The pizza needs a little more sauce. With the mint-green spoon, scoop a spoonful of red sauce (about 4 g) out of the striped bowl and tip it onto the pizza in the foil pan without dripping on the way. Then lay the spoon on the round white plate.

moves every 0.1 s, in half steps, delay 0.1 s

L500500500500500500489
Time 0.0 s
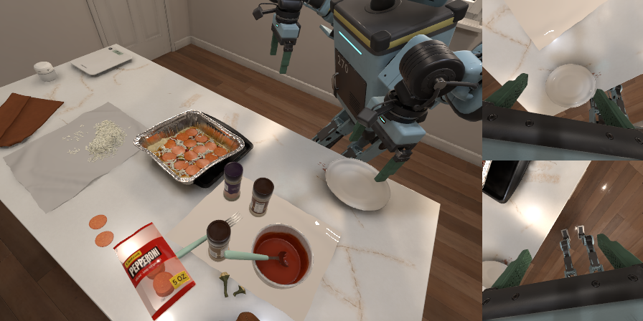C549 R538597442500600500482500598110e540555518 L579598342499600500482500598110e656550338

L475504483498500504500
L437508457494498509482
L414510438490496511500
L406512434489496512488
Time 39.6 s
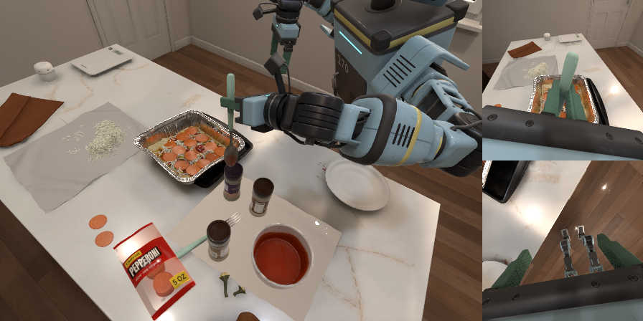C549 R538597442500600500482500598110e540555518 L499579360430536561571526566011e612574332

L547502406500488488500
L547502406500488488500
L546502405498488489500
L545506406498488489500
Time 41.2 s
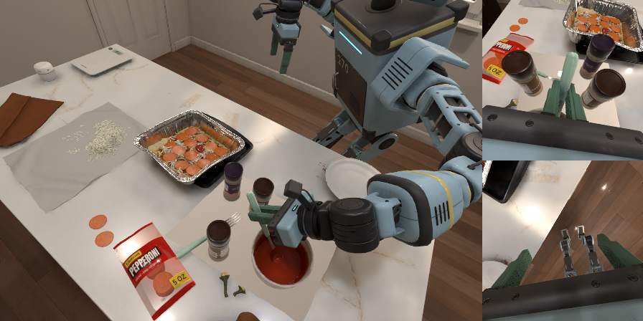C549 R538596442500600500482500598110e540555518 L516624317434567535559516579011e623582328

L508516490435498442500
L507464500440500446500e437436528
L505422516449500452500e437432535
L503426531456498459500
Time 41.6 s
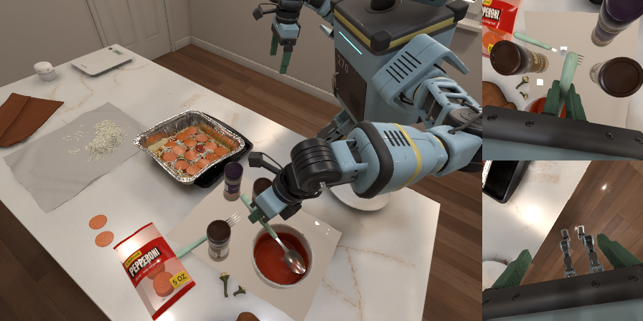C549 R538597442500600500482500598110e540555518 L517624317468595498567525570011e612571332

L501452539462498465500
L499478529474498478500
L499492510490500492500
hold
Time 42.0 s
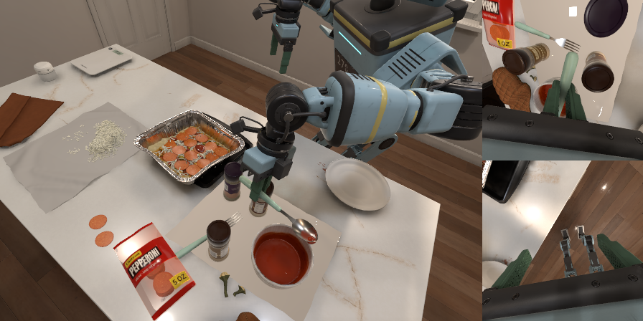C549 R538597442500600500482500598110e540555518 L517615324487596475572526564011e602560340

hold
hold
hold
hold
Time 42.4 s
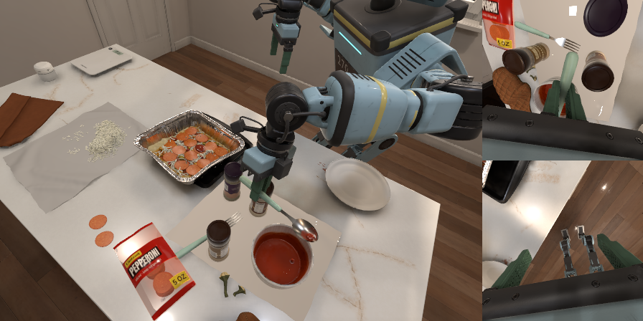C549 R538597442500600500482500598110e540556518 L517615323487596475572526564011e601560340

hold
L500500500
hold
hold
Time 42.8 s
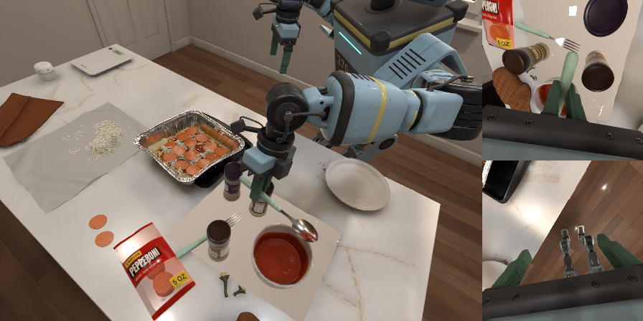C549 R538597442500600500482500598110e540556518 L517615323487596475572526564011e601560340

hold
hold
L497500514499506498500
L491500531500516500500
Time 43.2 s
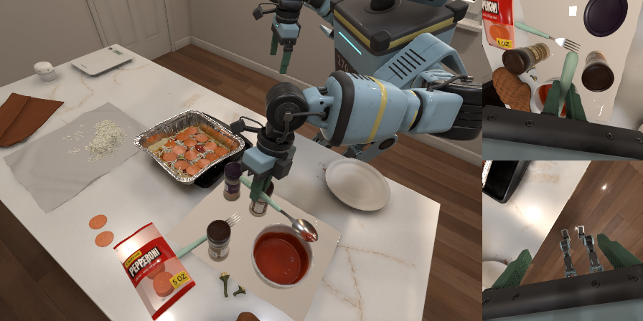C549 R538597442500600500482500598110e540556518 L517615324487596475572526564011e601560340

L487500551500524500500
L486500561502530499500
L483500567502534499500
L484500569500534500500
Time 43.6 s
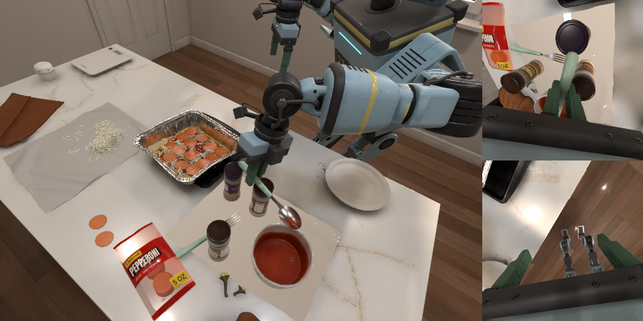C549 R538597442500600500482500598110e540556518 L515615335483596478584526548011e601559341

L484500569500534500500
L484500569503534501500
L484502569502534499500
L483502567500534500500
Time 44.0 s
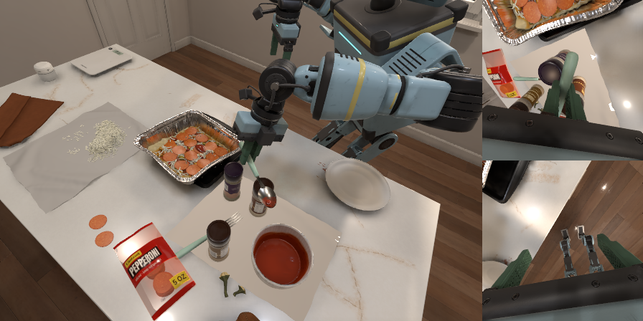C549 R538597442500600500482500598110e540556518 L511615351478596484593526525011e599557342

L484500569500534500500e482504509
L485500571502534499500e482506509
L484500569502534499500e481496514
L484500569503536501500e479496516
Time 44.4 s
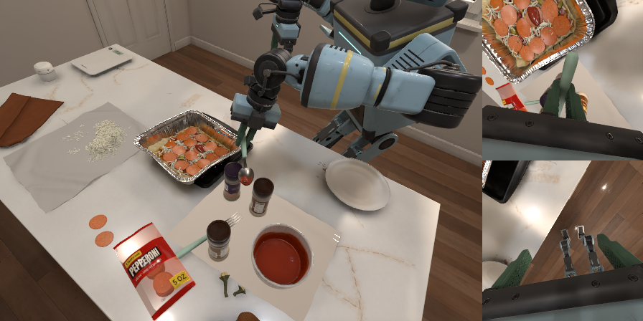C549 R538597442500600500482500598110e540556518 L508615366475596490597525500011e595557345

L484500569501534502500
L486502568500534500500
L484498569500534500500
L484500569502534499500
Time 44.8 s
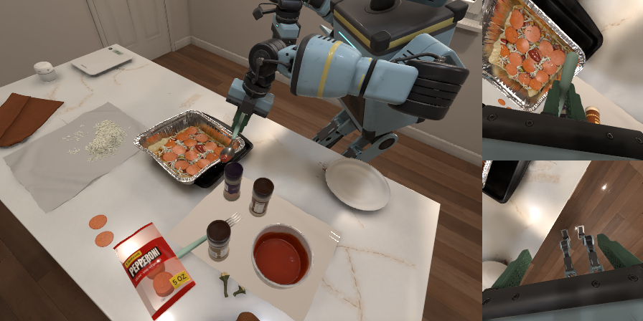C549 R538597442500600500482500598110e540556518 L505615381473596498593525474011e590556349

L487500570502534499500
L484500569503532501500
L477500569512522504500
L467496568524512504500
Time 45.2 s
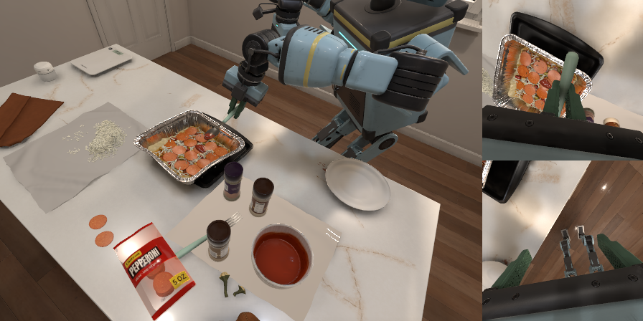C549 R538596442500600500482500598110e540556518 L502615397473596506584526453011e584556354

L464494556531500504500
L463494540535490504500
L470488516544482506500
L475480497554478506500
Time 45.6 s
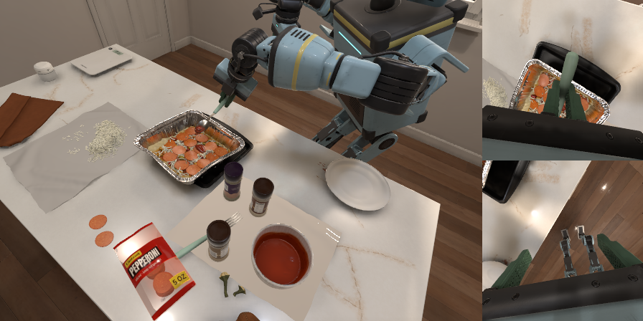C549 R538597442500600500482500598110e540556518 L494614408471591529584539463011e579561357

L477476486558476506500
L477476486558476506500
L477474486556478507500
L477472486556478507500
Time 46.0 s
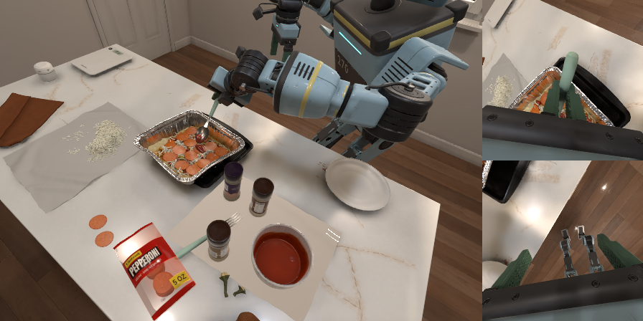C549 R538597442500600500482500598110e540556518 L489609405459571558586551499011e583570349

L476472484558476506500
L477472482558476506500
L477472482556478507500
L478474483554480506500e514538489
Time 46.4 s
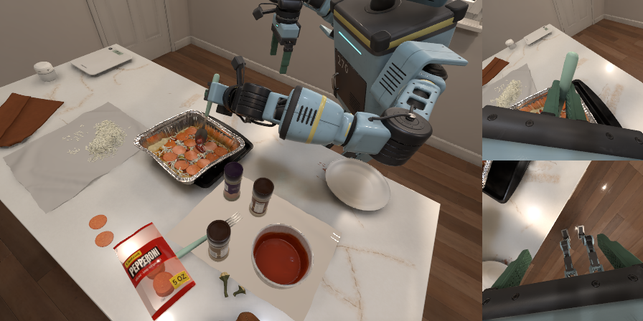C549 R538597442500600500482500598110e540556518 L484602402445539574581547535011e588582343

L485484488533486503500e510514494
Le503502498
hold
hold
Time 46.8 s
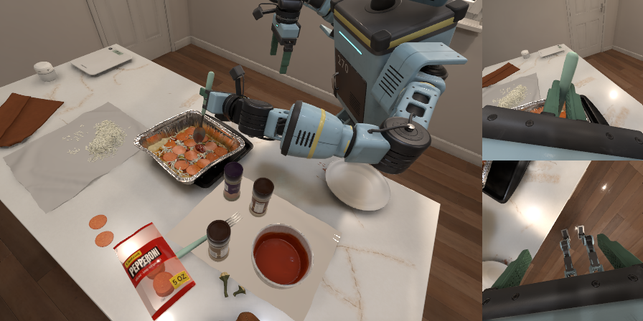C549 R538597442500600500482500598110e540555518 L481599399438523575577539551011e590587342

L500500500
hold
hold
hold
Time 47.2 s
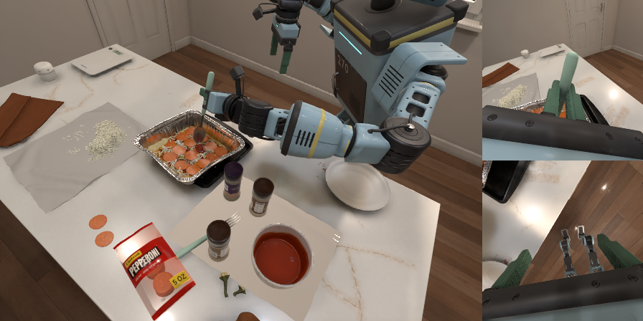C549 R538597442500600500482500598110e540555518 L481599399439524575577539550011e590587342

hold
hold
hold
hold
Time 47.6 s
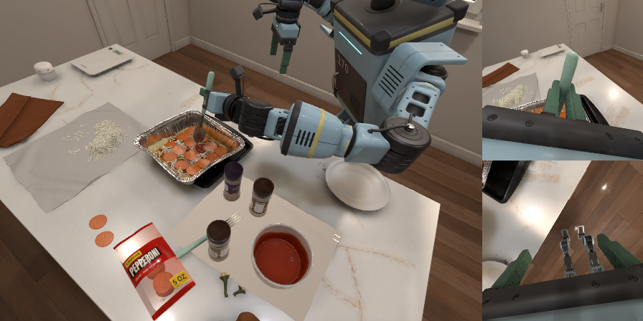C549 R538597442500600500482500598110e540555518 L481599400439524575577540550011e590586342

hold
hold
hold
hold
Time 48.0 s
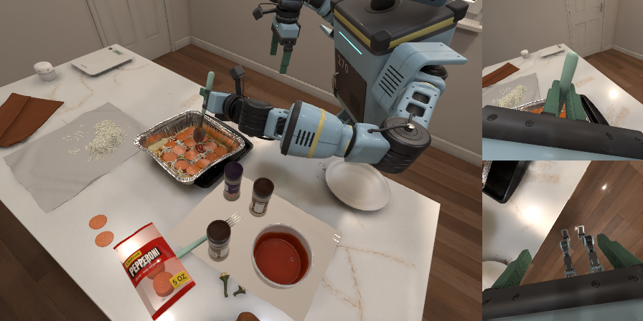C549 R538597442500600500482500598110e540555518 L481599400439524575577540550011e590586342

hold
hold
hold
hold
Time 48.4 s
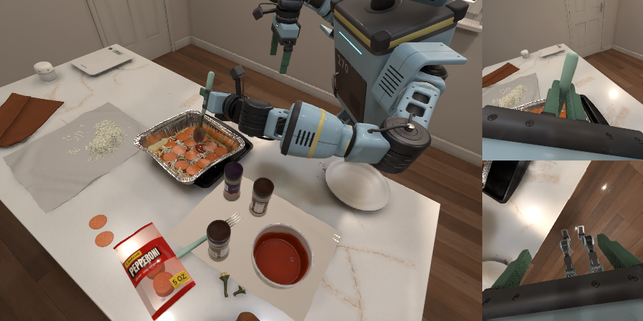C549 R538597442500600500482500598110e540555518 L481599400439524575577540550011e590586342

hold
hold
hold
hold
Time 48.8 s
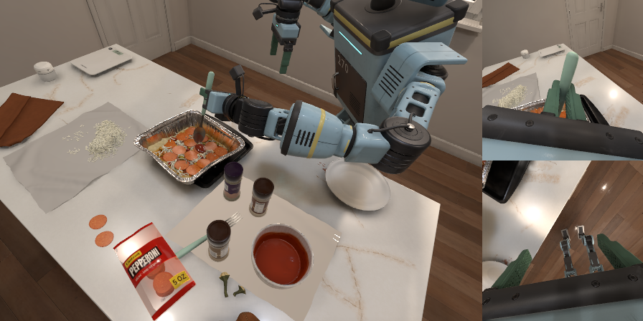C549 R538597442500600500482500598110e540555518 L481599400439524575577540550011e590586342

hold
hold
hold
hold
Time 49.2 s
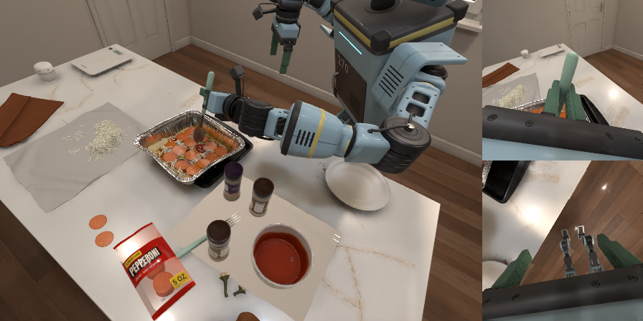C549 R538597442500600500482500598110e540555518 L481599400439524575577540550011e590586342

hold
hold
hold
hold
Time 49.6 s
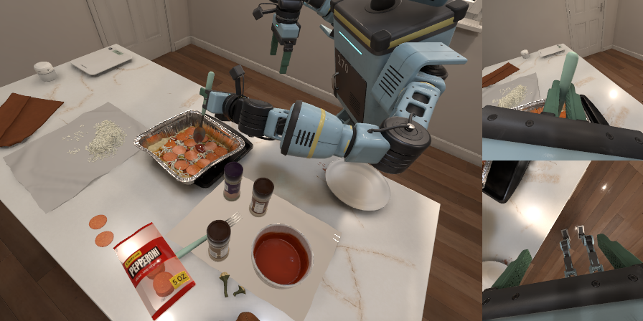C549 R538597442500600500482500598110e540555518 L481599400439524575577540550011e590586342

hold
hold
hold
hold
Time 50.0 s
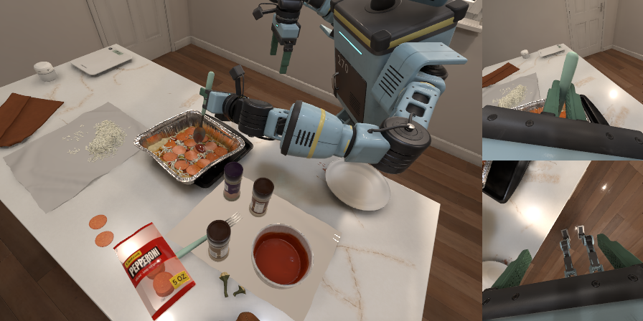C549 R538597442500600500482500598110e540555518 L481599400439524575577540550011e590586342

hold
hold
hold
hold
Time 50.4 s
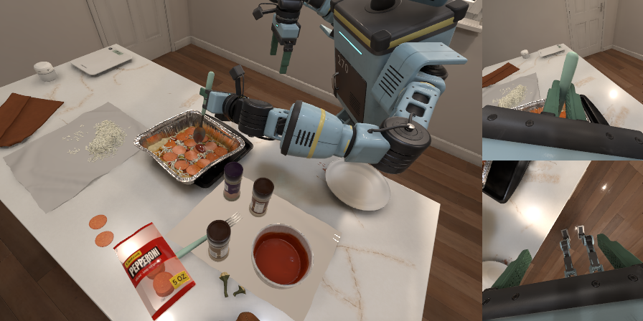C549 R538597442500600500482500598110e540555518 L481599400439524575577540550011e590586342

hold
hold
hold
L503474498497486488500
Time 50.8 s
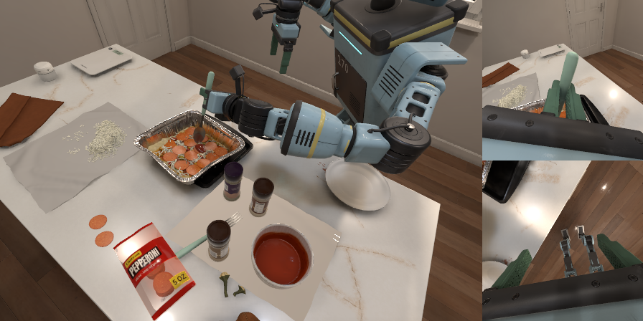C549 R538597442500600500482500598110e540555518 L481599400439524575577540550011e590586342

L510450496494472475500
L516440495492466472500e528394496
L517448494492466472500e524398508
L524468485494464471500e529402512
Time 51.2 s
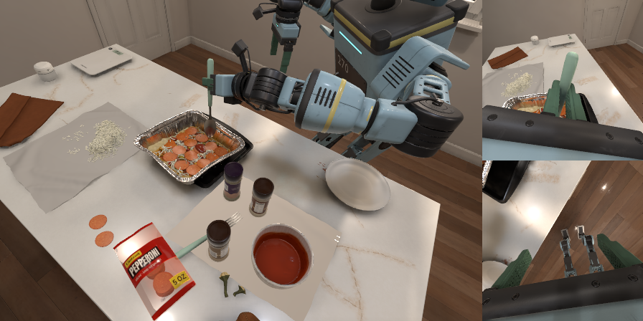C549 R538596442500600500482500598110e540555518 L484589399430537561571530563011e594572341

L536494475492464469500e538402516
L549510469492464469500
L554520466492462469500
L558530464492462469500
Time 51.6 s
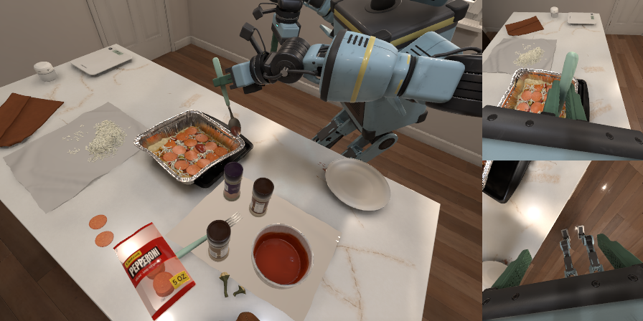C549 R538596442500600500482500598110e540555518 L492589394427556539557519580011e602550344

L559530463492464469500
L559532463492464469500e528456522
L560532464492464469500e520480509
L565532464491462468500e516494499
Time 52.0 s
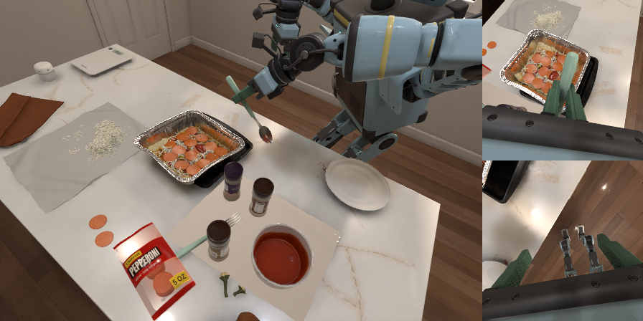C549 R538597442500600500482500598110e540556518 L505596386434573516537514592011e610536350

L568534465492462469500e515502493
L576542464494466471500e516510485
L584548461494468471500e522506486
L589554461495470473500
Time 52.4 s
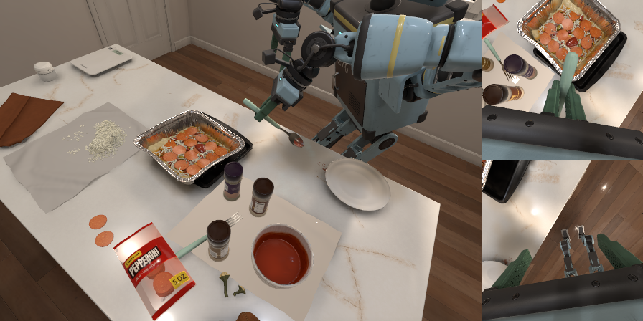C549 R538596442500600500482500598110e540555518 L521604377450586496515513598011e615536348

L590558462495474477500
L589556465494478480500
L589556465496478479500
L586556465497478481500
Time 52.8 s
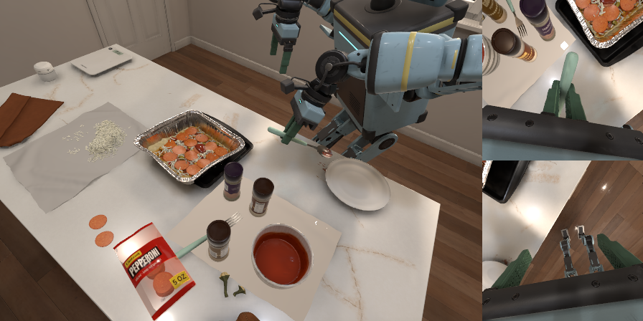C549 R538597442500600500482500598110e540555518 L540616369466593484498516599011e622537345

L586556465495478482500
L589556465494478480500
L589554465494478480500
L589554465495478482500
